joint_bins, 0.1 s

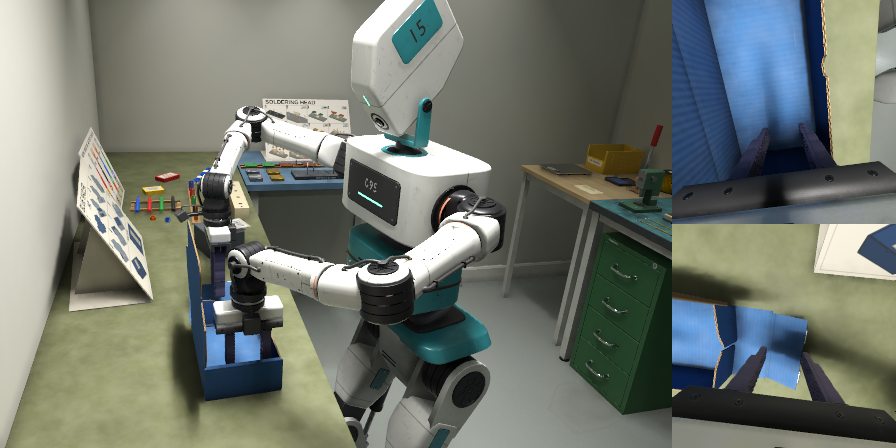R joints 107 55 -119 114 94 -71 67, 409 -251 869, 0 2 -100, -19 -98 -2, 64. L joints 84 25 -96 94 84 -82 -31, 456 80 835, 0 0 -100, -98 18 0, 54. Torso joints 343. Base. Camera 819 1014 1564, -47 -80 -36, -87 48 6

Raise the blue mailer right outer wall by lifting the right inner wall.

129 124 131 127 131 126 131 119 128 128 128 128 128 128 128 110 128 128 128 128
